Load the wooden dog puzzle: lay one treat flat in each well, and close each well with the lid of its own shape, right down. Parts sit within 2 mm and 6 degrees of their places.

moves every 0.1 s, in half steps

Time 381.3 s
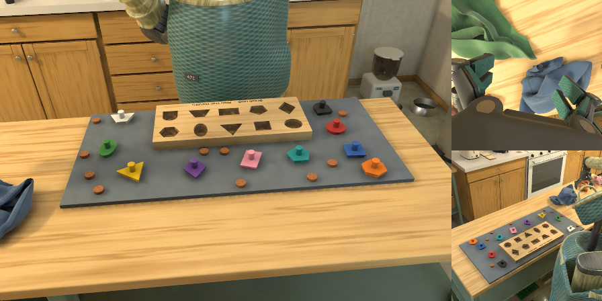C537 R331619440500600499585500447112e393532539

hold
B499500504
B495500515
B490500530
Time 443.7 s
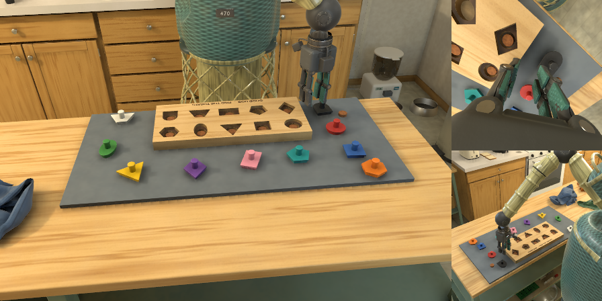C537 R560637494500600500591501541036e478494517

R613512493502468499500e546576461
R610516492500468500500e539588453
R592518494499474498500e526586454
R567516495499484498500e520568467
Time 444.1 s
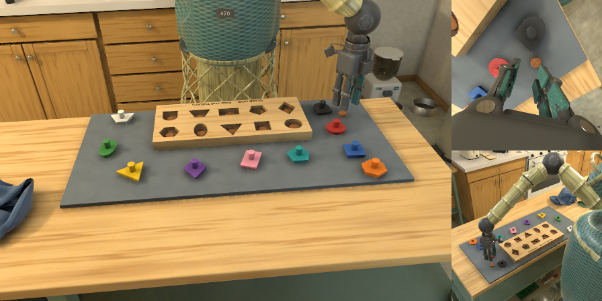C537 R583640492499600500580501560036e487512508

R534508498499492498500
hold
hold
hold
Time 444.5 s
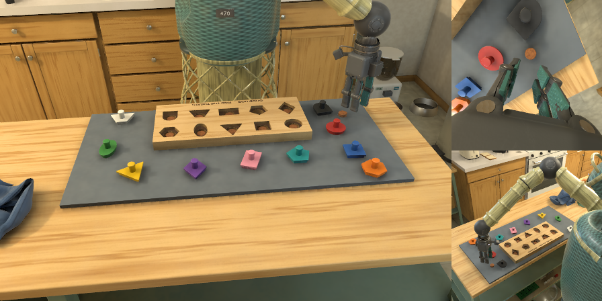C537 R587641492499600500578500563036e489516506

hold
hold
R490530511e488528479
R482556520e484544470
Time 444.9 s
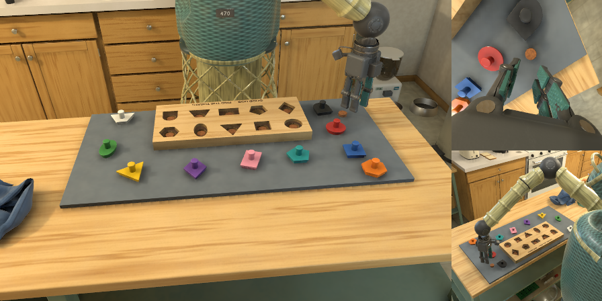C537 R586643493500600500578501563036e488518504

R484554516e488540477
R492530507e492526486
R499512505e495514491
R499502503
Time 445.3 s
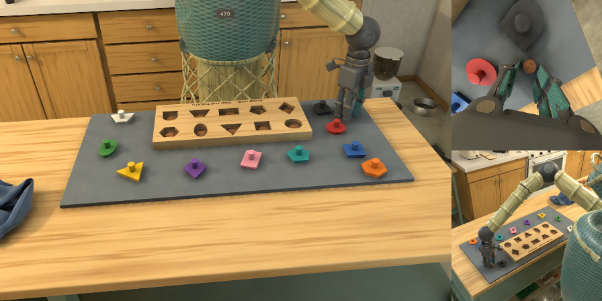C537 R584651495500600500578500563036e486525500

hold
R500500500500500500482
hold
hold
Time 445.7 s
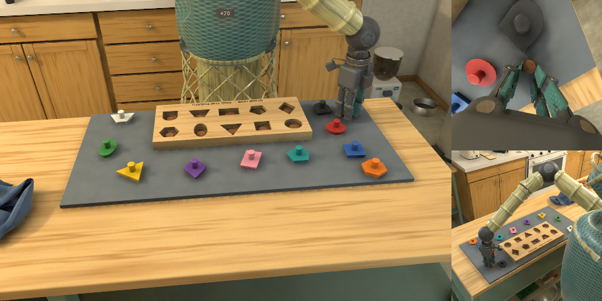C537 R584651495500600500578500563023e486525500

hold
hold
hold
R493474500
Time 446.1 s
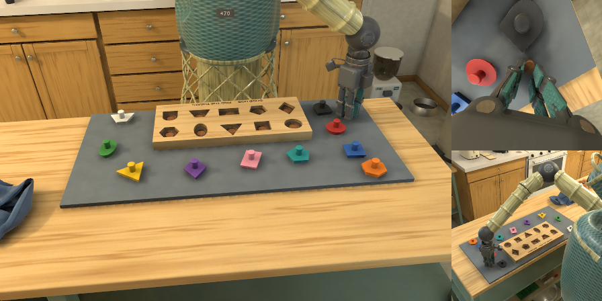C537 R584651495500600500578500563020e486525500

R481446500
R451428499e440448505
R424430501e415446502
R403444498e403448502
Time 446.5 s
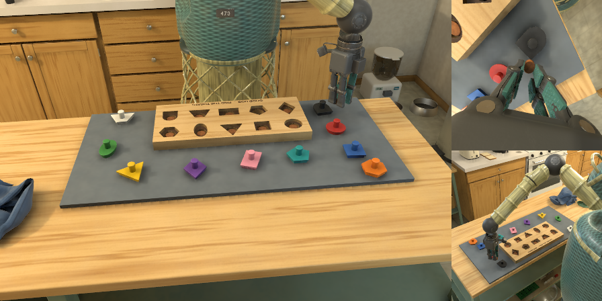C537 R575638495500600499578500563019e474514502

R396460497e402454503
R390476499e400462504
R385488499e401470506
R384498497e402476508
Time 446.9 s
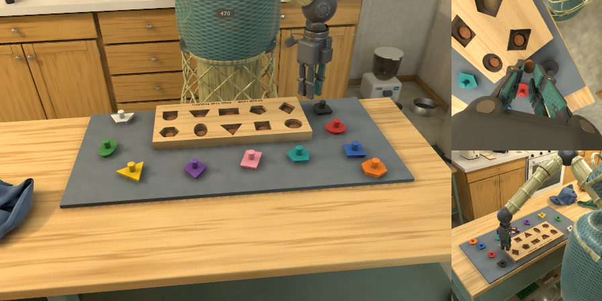C537 R551632495500600499578500563019e453505503

R387508498e406484507
R390522499e413492506
R395532500e425500503
R421544501e451508497
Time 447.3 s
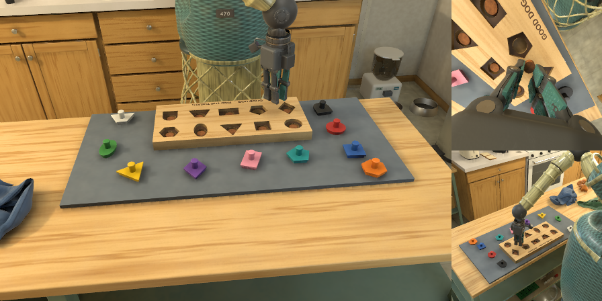C537 R527636494500600500578500563019e434503504

R452546501e479514492
R481532500
hold
R500500500
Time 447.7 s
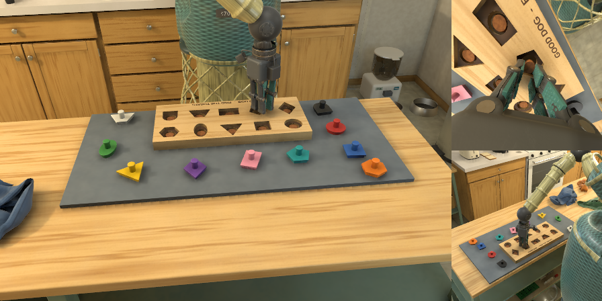C537 R521642494500600500578500563019e431505503

hold
R500502500
R500508500
R499514503
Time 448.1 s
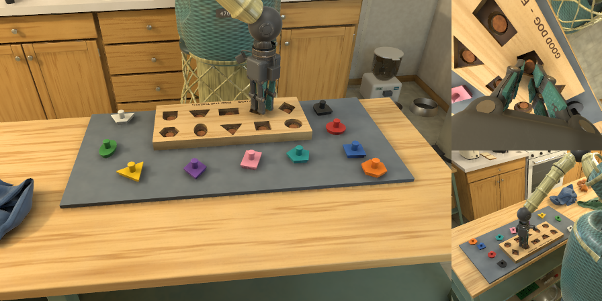C537 R521643494500600500578500563019e432506503

hold
R501504502500500500512
hold
hold
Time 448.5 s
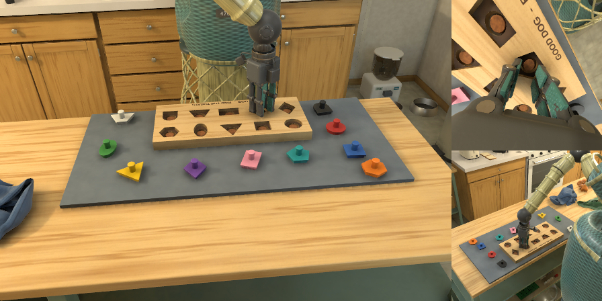C537 R521644495500600500578500563032e432506502

hold
hold
hold
R506482494
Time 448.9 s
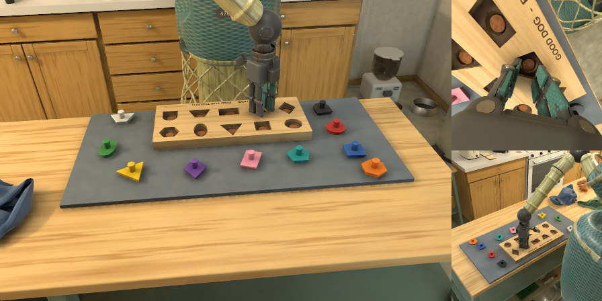C537 R521644495500600500578500563032e432506502

R516464488500498500500
R543456470500494500500e506502499
R570460449500490500518e527518486
R586474434500488500500e548530478
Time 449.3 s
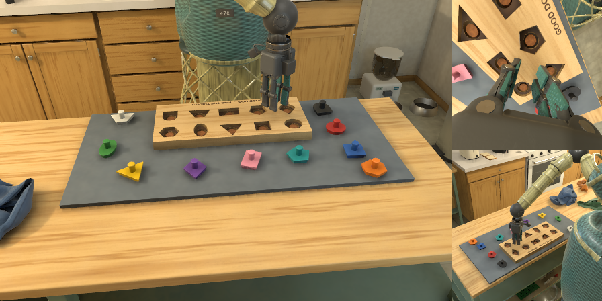C537 R532635486500600500574500567040e434507502

R590488432500488500500e559538474
R591498434500488500500e563546474
R592504431499488498500e569550475
R592510431499486498500e573554477
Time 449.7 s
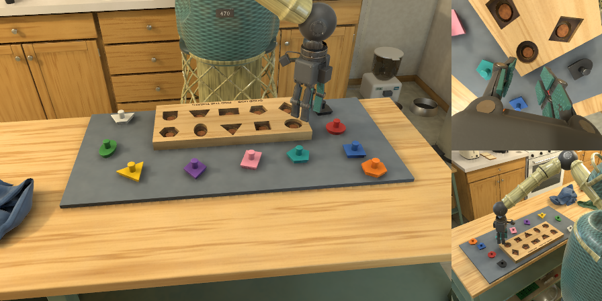C537 R549635473500600501569500573050e448516496

R592510431499486498500e575554481
R591514434497488499500e579560483
R590516432497488499500e581564487
R590520432497488499500e584566492
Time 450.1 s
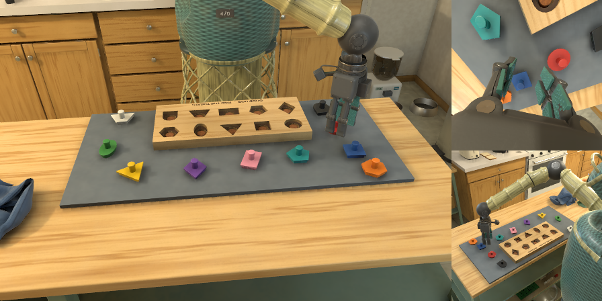C537 R571638457499600501560499580050e465530493

R586520434497488499500e584566496
R568516450497492499500e567554499
R545512466497494499500
R522506482
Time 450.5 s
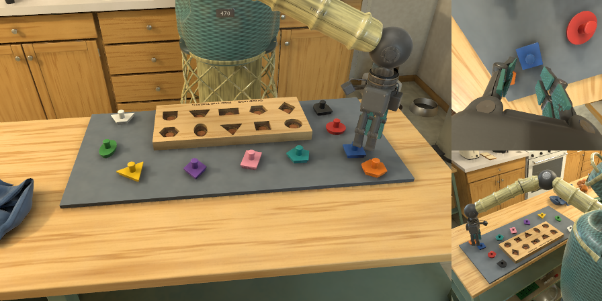C537 R583641447499600501555500583050e480541492

hold
hold
hold
R478518513499500498486
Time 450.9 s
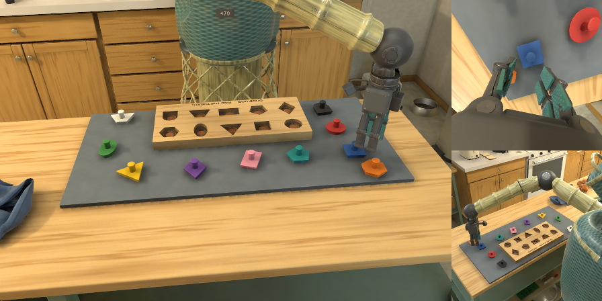C537 R584641447500600500555500583050e481542492

R462534525
R464534522
R484524512
R498514504
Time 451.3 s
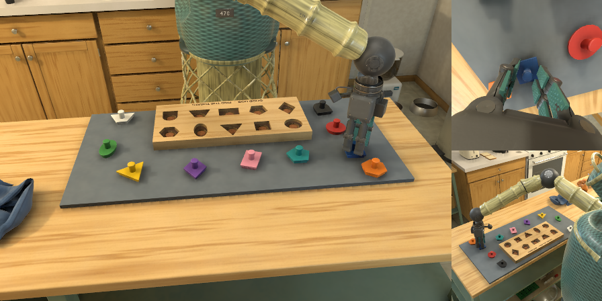C537 R578647451500600499555500583036e475541491

hold
hold
hold
R500500500500500500474
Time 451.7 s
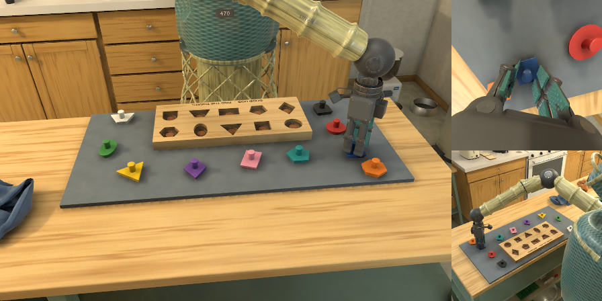C537 R578648451500600500555500583036e475541491

hold
hold
hold
hold
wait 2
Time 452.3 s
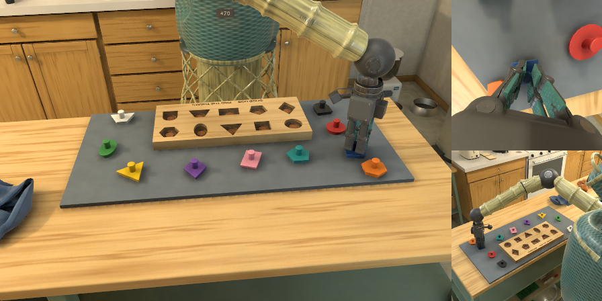C537 R578648451500600500555500583014e475541491

hold
R493482504
R482466509e475476501
R452452522e442458500
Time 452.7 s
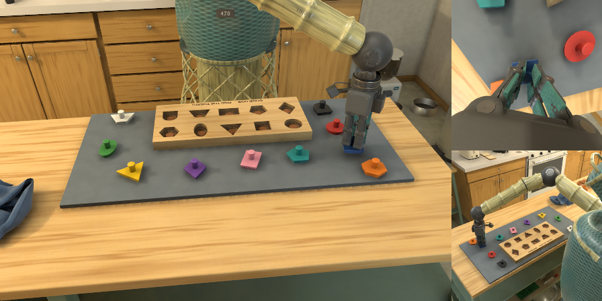C537 R575644452500600499555500583014e473538491

R423452535500498500500
R404458539503496501500
R400470544503496501500e406448507
R400480544501496502500e406456510
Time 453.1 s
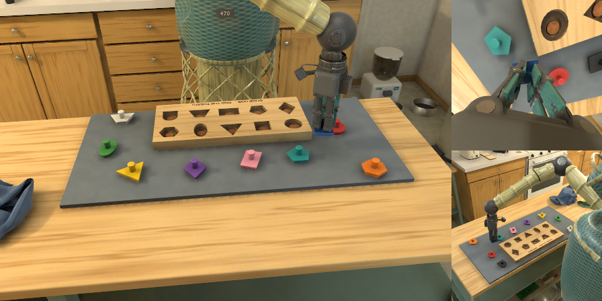C537 R555636461501600499554500584014e454526492

R398488545501496502500e408460513
R397492546503496501500e409466515
R397496543503496501500e410470517
R397506543501496502500e411476519
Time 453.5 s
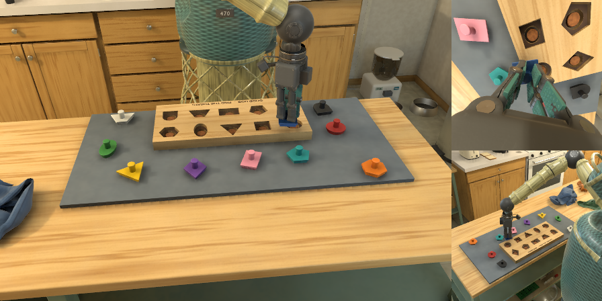C537 R533635470501600499551500586014e434517496

R404512541501496502500e418482519
R426520533e443492513
R456522520501498502500e468500505
R482514509
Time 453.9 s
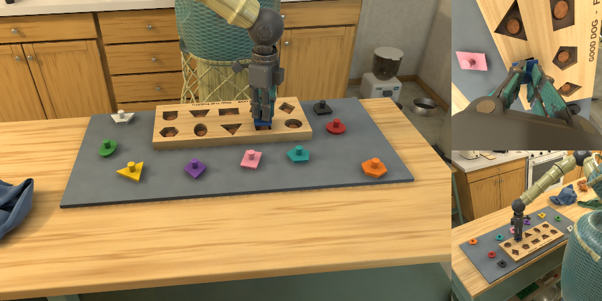C537 R519638476500600500549500587014e421515499

hold
hold
R500500500
R502502499500498500500
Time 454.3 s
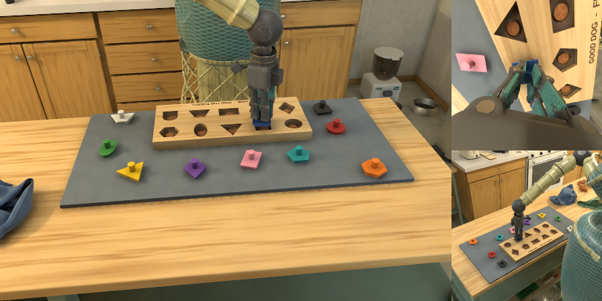C537 R519639476500600500549500587014e421515499

R503504498500490500500
R506504499500482500500
R506506499
R502508499500496500500
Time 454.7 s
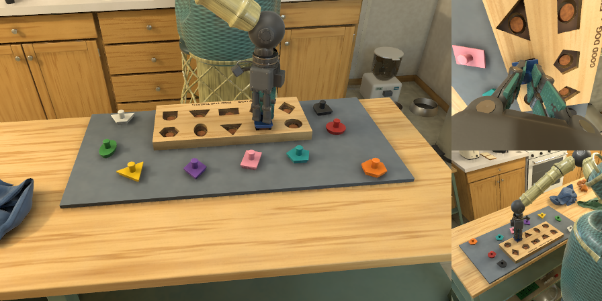C537 R520640476500600500542500591014e422517498

R500510500
R500510500
R500510500
R500512500
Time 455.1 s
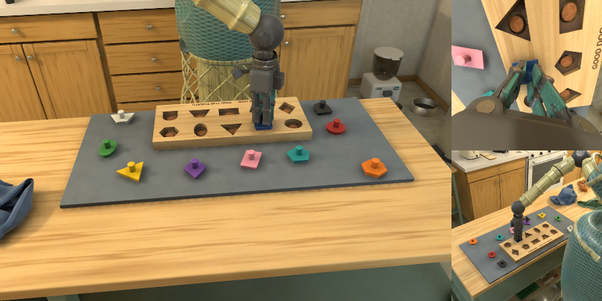C537 R520642476500600500541500591014e422517497

R502500499
hold
hold
hold
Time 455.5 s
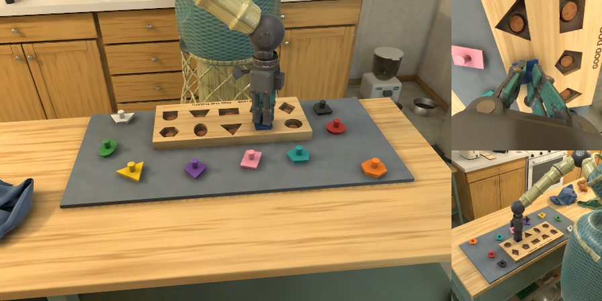C537 R520641476500600500541500591014e422517497

hold
hold
R501502502
hold
R501502502
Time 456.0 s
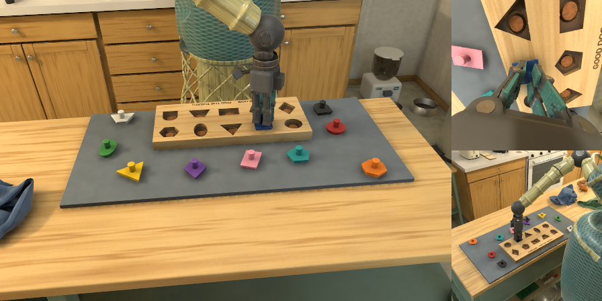C537 R520642476500600500541500591014e423517497

hold
hold
R500502500
R500506500
R500508500
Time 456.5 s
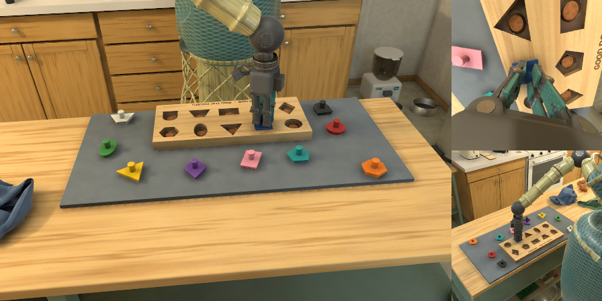C537 R520643476500600500541500591014e423518497

R501508502
R501506502
hold
R500500500
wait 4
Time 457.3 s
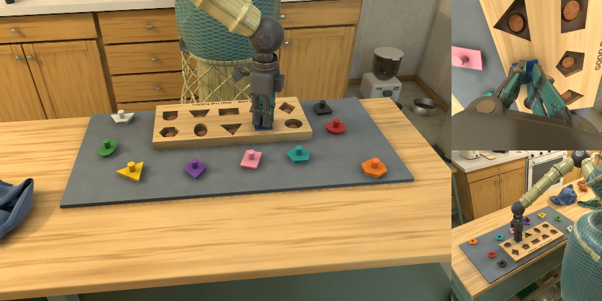C537 R520643476500600500541500591014e423518497

hold
R500500500500500500522
hold
hold
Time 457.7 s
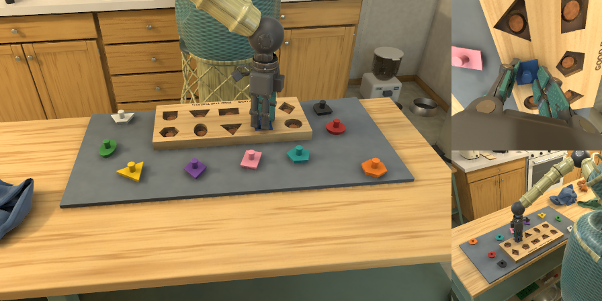C537 R520643476500600500541500591036e423518497

hold
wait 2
R503478501
R505454497500498500500
R513424487500496500500e489474516
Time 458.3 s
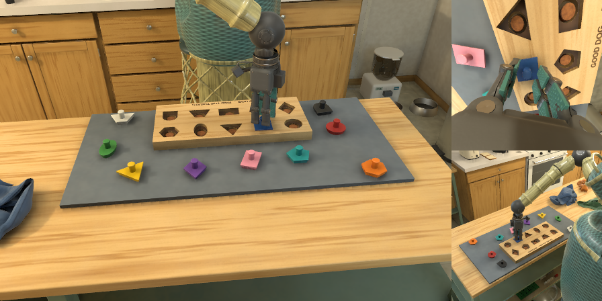C537 R520638476500600500541500591036e422515499

R524412474500494500514e496478512
R545434450500492500500e524496497
R566472430501492502500e553520480
R576514424501492502500e572546468
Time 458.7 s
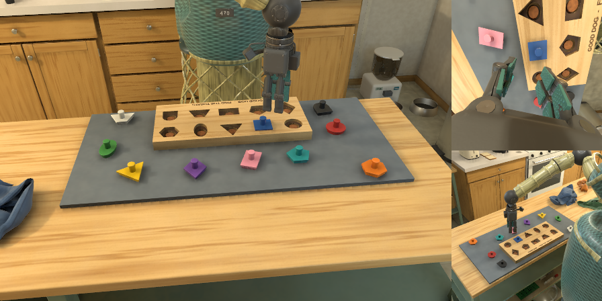C537 R529625466500600500536500593050e426514498

R576542424500492500500e576560464
R569560428499492498500
R561564435499492498500
R547558451497494499500
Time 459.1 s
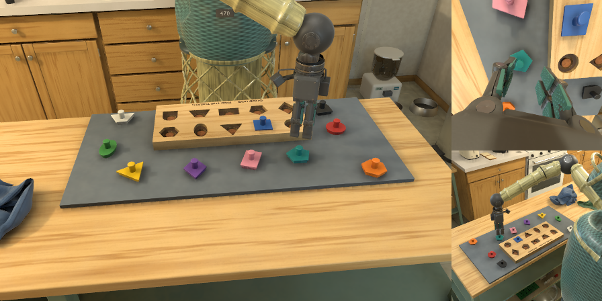C537 R542634452500600501531499595050e442528491

R533542466497496499500
R516522484
hold
hold
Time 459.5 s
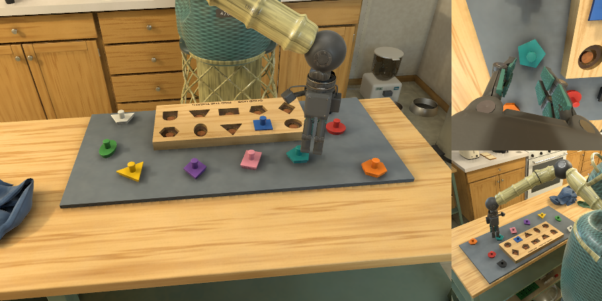C537 R548641446500600500529500596050e448533489

R501500502
R497504502500500500486e496506498
R476520507e477508497
R456534512e463508497
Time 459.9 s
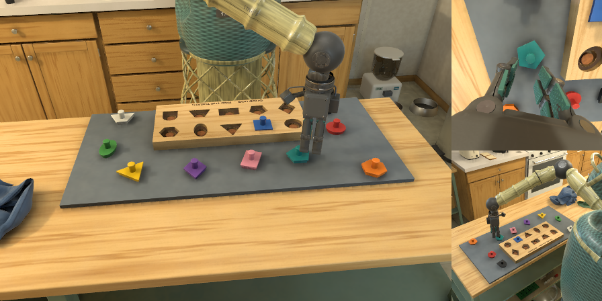C537 R546643447500600500529500596036e446534489

R462534511e470508497
R483524506
R497512502
hold
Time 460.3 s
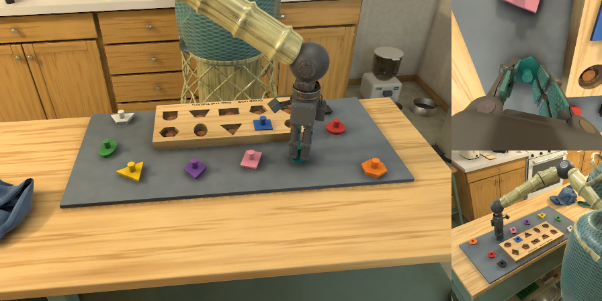C537 R541648448500600500529500596036e442535488

hold
R500500500500500500474
hold
hold
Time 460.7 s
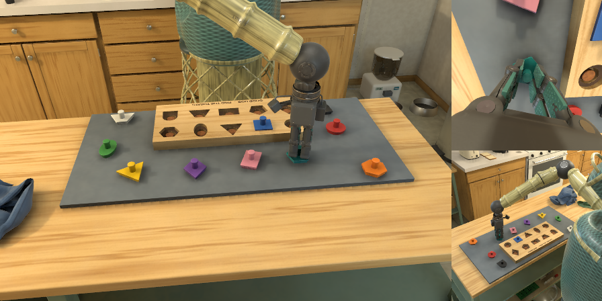C537 R541648448500600500529500596015e442535488

hold
hold
hold
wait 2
R498482504500498500500
